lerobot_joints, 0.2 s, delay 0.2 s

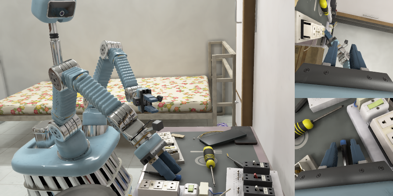R joints 29 19 -10 85 16 24 140, 585 -602 22, 67 -20 -71, -29 -96 0, 35. L joints -51 39 -5 107 164 40 92, 490 -296 136, 53 -85 0, 0 0 100, 32. Torso joints 181. Camera 671 -1383 474, -18 95 -27, 98 16 -7
{"right_j1.pos": 29.3, "right_j2.pos": 19.5, "right_j3.pos": -9.6, "right_j4.pos": 84.5, "right_j5.pos": 16.3, "right_j6.pos": 23.5, "right_j7.pos": 140.3, "right_grip.pos": 37, "left_j1.pos": -50.9, "left_j2.pos": 39.0, "left_j3.pos": -5.5, "left_j4.pos": 106.9, "left_j5.pos": 163.7, "left_j6.pos": 40.4, "left_j7.pos": 92.2, "left_grip.pos": 34, "t1.pos": 181.4}

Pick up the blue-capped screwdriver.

{"right_j1.pos": 29.4, "right_j2.pos": 19.5, "right_j3.pos": -9.6, "right_j4.pos": 84.6, "right_j5.pos": 16.4, "right_j6.pos": 23.5, "right_j7.pos": 140.2, "right_grip.pos": 0, "left_j1.pos": -50.9, "left_j2.pos": 39.0, "left_j3.pos": -5.5, "left_j4.pos": 106.9, "left_j5.pos": 163.7, "left_j6.pos": 40.4, "left_j7.pos": 92.2, "left_grip.pos": 34, "t1.pos": 181.4}
